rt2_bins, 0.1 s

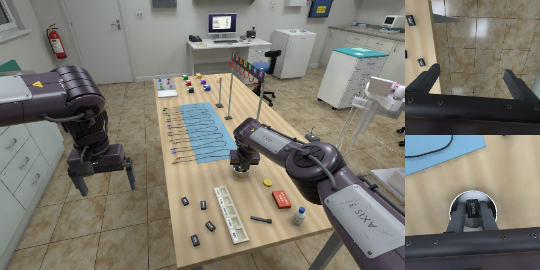R 740 -295 20, 32 -6 -95, -19 -98 0, 24. L 539 158 225, 0 0 -100, 0 100 0, 110. Camera 145 -16 639, 81 -15 -57, -18 -98 0

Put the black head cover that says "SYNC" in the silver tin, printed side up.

0 127 128 132 128 128 128 176 128 128 128 128 128 128 0
